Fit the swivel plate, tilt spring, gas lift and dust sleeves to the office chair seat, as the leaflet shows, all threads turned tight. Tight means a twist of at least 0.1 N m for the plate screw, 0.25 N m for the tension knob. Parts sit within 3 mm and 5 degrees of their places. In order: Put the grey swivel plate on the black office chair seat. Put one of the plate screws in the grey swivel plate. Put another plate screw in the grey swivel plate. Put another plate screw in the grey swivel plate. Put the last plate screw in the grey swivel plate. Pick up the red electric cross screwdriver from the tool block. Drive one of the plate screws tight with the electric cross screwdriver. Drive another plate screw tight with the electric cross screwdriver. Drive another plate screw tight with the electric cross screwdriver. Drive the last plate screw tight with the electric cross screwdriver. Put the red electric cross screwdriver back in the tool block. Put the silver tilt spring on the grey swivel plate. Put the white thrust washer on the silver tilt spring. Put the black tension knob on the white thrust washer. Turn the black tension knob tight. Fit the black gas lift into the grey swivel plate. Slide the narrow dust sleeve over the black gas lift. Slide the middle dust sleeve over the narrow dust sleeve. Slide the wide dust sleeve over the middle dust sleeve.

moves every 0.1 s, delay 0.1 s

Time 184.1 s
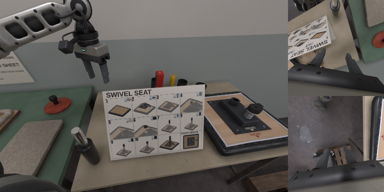C540 R631583255500600500483500599044e624531183 L457557343501600500411500545065e399523304 E520540

hold
hold
hold
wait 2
R481503503501502505528 L519497499502499496500
R460507507502503510500 L540493498504498493500
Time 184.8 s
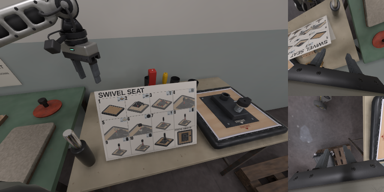C540 R629583260499600500480499598044e625531188 L453557341501600500409501542065e396523300 E518540

R448509510502504513500 L553491498506497491500
R441509511503505515500 L559491497506496489500
R438509511503505516500 L561490497506496488500e523492517
R437509512503505516500 L562489497507497488500e525489516
R437510512503505516500 L562489497507497488500
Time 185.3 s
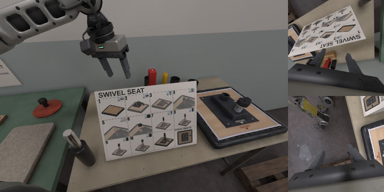C540 R598588266474596506490491599072e626532191 L484552339520597512408514537065e406520308 E518540

R438509512503505516500 L561489497507496488500
R438508512503505516500 L561489497506496487500
R438508512504505516500 L562489497506497487500
R438508512504505516500 L562488498506497487500
R438508512503505516500e503513532 L562488498506497487500e538492510
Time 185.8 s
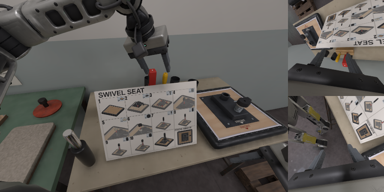C540 R564593273448584515503484599072e629536202 L518546337540588525411530533065e424515317 E518540

R438508512503505516500e501516536 L561488498506497487500
R438507513503505516500e498521540 L560488497506497487500
R438507512502504517500e493527543 L560488497506497487500
R439507511501503517500 L556488498506497488500
R439507511501502517500 L544491499505498491500
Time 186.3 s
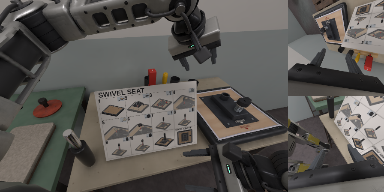C540 R530597279427564523516483597072e628546223 L551539335557574536418547533065e446512321 E518540

R439507511501502517500 L530494499503498493500
R439507512501503517500 L515497500
R439507512501503516500
R440506512501502516500
R440506512501502517500
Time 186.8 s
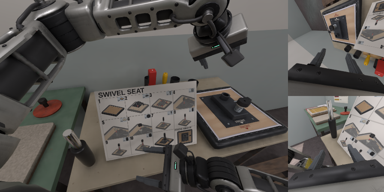C540 R496601285411538526524489596072e613571241 L562537335562568540421553532065e457512321 E518540

R441507512501503517500
R441507512500503516500
R443507511500503516500
R448507510501502515500
R460505508501502511500
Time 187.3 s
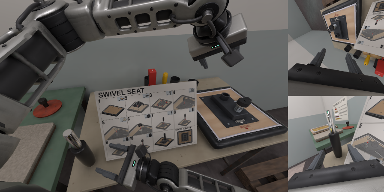C540 R464604291405509530530498595072e586591248 L562537335562568540421553532065e457512321 E518540

R474503506501502506500
R488503503500501503500
hold
R500501501
hold
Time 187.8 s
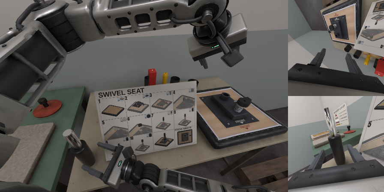C540 R455606294405500532532501595072e574592254 L562537335562568540421553532065e457512321 E518540

hold
hold
hold
L500499500
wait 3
R487500505
R475500509
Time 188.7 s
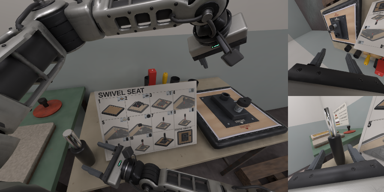C540 R454606294405500532532500595072e574593254 L562537335562568540421553532065e457512321 E518540

R472499510
R476500508e475501504
R481500506
R487500504
R494500502
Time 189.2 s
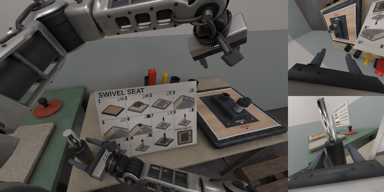C540 R441606298405500532532500595072e561593258 L562537335562568540421553532065e457512321 E518540

hold
R500500500
R500500500500500500460
R500500500500500500460
R500500500500500500460
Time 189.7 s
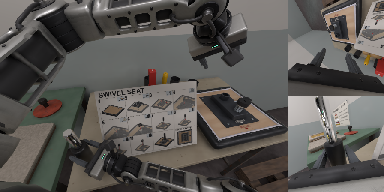C540 R440606299405500532532500595049e560592258 L562537335562568540421553532065e457512321 E518540

R500500500500500500490
R500500500500500500490
R500500500500500500490
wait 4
R500483500
R500464500
R501443500501500502500 L500500499
R507440499502500501500e494512480
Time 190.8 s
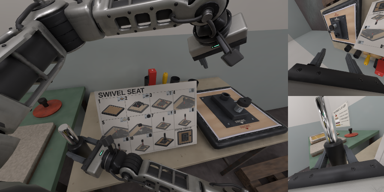C540 R440596299405502532532500595050e560595255 L562537335562568540421553532065e457512320 E518540

R523450501509503496500e503510482
R540466504516507490500e517508483
R552482505520508487500e532503486
R557490504522508486500e542498487
R560494504522508485500e545496484
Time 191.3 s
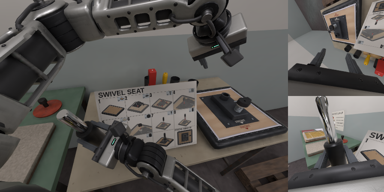C540 R460578300410509542538472588050e565600245 L562537335562568540421553532065e457512320 E518540

R561494504522508485500e541497477
R561494505523508484500e537497471
R561495505523508484500e533496466
R561494504523508484500e532493463
R561494504523509484500e531490461
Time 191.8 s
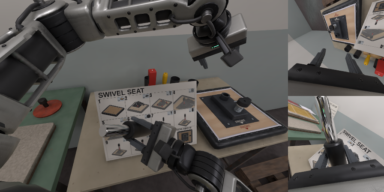C540 R494576302422514561534429561050e587598230 L562537335562568540421553532065e457512320 E518540

R561493506523509484500e530487462
R561493509523508484500e529482465
R560492512523508483500e528479470
R560492516524509483500e526477475
R559493520522509481500e525474484
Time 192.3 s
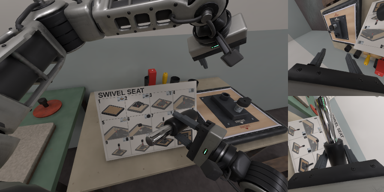C540 R528573307437508577513403521050e604589211 L562537335562568540421553532065e457512320 E518540

R559493524519509479500e526471494
R557493529515509476500e525471504
R555494532511509473500e521473511
R553494536509509472500e516478516
R551495538509509473500
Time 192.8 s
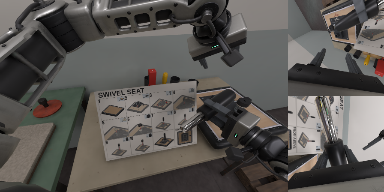C540 R559571322454510588470405494050e617574209 L562537335562568540421553532065e457512320 E518540

R549495541509509473500
R547494543508510473500
R546493543508510474500
R546493543508509474500e496500528
R546493543508509474500e493502530
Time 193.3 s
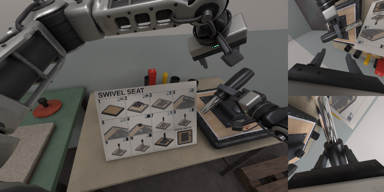C540 R585570345476514596426433492050e620568222 L562537335562568540421553532065e457512320 E518540

R546493543508509474500e490504531
R546492543508509473500e488504533
R545492543508509474500e487500535
R544491542508509475500
R540492538507508476500
